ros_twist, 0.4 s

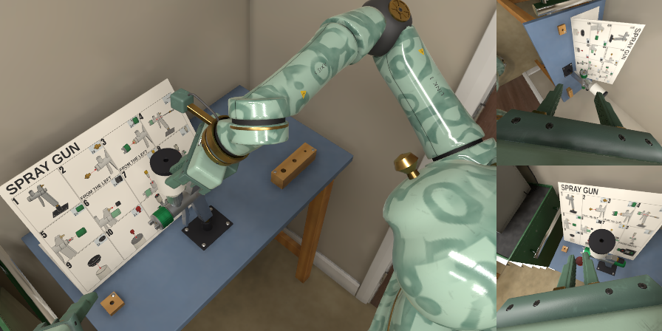R 520 -46 350, 62 20 -76, 32 -95 1, 14. L 475 195 325, 39 -66 -64, 59 -35 73, 60. Base. Camera 200 260 905, 32 -54 -78, -86 -51 0

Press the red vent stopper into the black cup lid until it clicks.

right_twist: {linear: {x: 0.043, y: -0.097, z: 0.015}, angular: {x: 0.00, y: 0.01, z: -0.04}}
right_gripper: {position: 0.000}
left_twist: {linear: {x: 0.000, y: 0.000, z: 0.000}, angular: {x: 0.00, y: 0.00, z: 0.00}}
left_gripper: {position: 0.060}
cmd_vel: {linear: {x: 0.000, y: 0.000}, angular: {z: 0.000}}
